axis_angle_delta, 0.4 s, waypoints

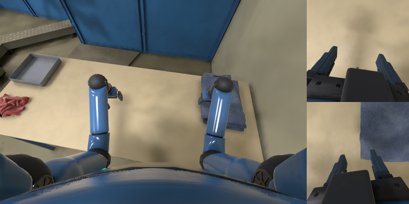R 504 -302 978, 21 0 -98, 0 -100 0, 57. L 525 238 984, 24 0 -97, 0 -100 0, 94. Base. Head 0 60. Camera 96 -1 1685, 50 0 -87, 0 -100 0

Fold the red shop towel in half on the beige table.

right position: 0.0 0.1 0.0; rotation: -0.87 0.49 -0.06 0.1
left position: 0.0 0.1 0.0; rotation: -0.88 0.46 -0.09 0.1
base: -1.2 10.3 -1.7
head: -0.1 0.0
